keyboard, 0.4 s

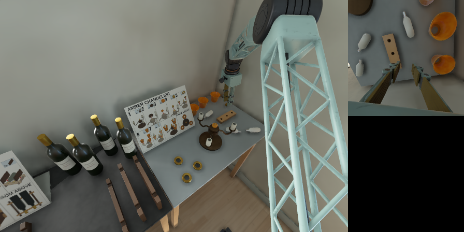R 406 670 868, 15 99 2, -25 2 97, 45. Base. Camera 780, 0 69 72, 100 0 0

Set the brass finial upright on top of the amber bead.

> d30 f31 w53 i1 q26 l2
